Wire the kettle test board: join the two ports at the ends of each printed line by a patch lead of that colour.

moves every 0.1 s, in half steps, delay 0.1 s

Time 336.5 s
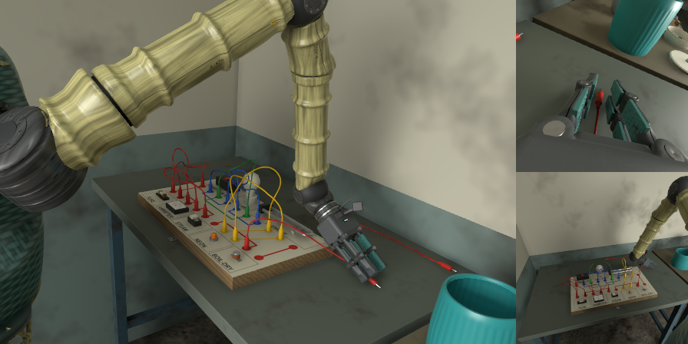C519 R572632475558557441429500430026e517489464

R497496500
hold
hold
hold
R499502501
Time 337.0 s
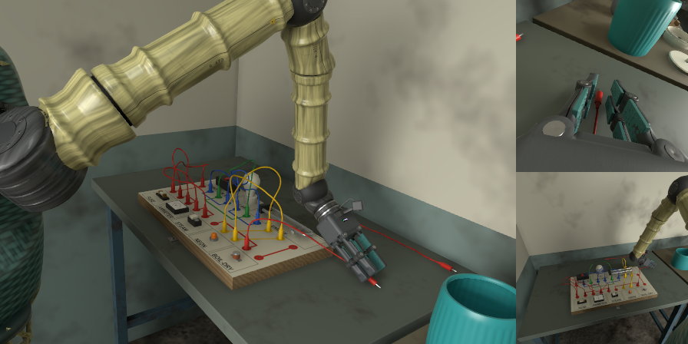C519 R572631474558557441429500430026e517489464

R499504501500500500474
hold
hold
hold
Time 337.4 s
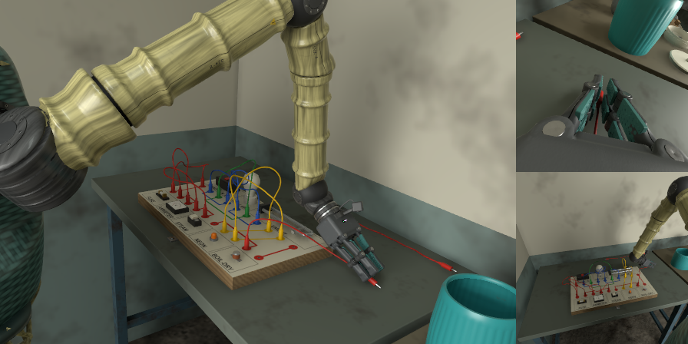C519 R572632475558557441429500430011e517489465

R497494500
R497476500e497482484
R496452501500498503500e490462468
R484426503504492513500e482436438
